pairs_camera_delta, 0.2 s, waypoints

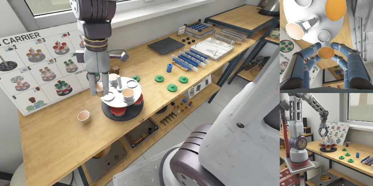R -142 -20 428, -17 70 70, 26 71 -65, 25, tips 19 -20 146, 18 20 146, -18 20 146, -18 -21 147. Base. Camera 462, 0 -67 -74

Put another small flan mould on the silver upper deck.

position x=+7 y=-2 z=+13 rotation rx=+0.4 ry=+0.3 rz=+0.4 grip=-14 thumb thumb_x=+0 thumb_y=+12 thumb_z=-4 index index_x=+0 index_y=-17 index_z=-6 middle middle_x=+0 middle_y=-16 middle_z=-6 ring ring_x=+0 ring_y=+17 ring_z=-6 | base forward=+0 left=+0 turn_left=+0.0
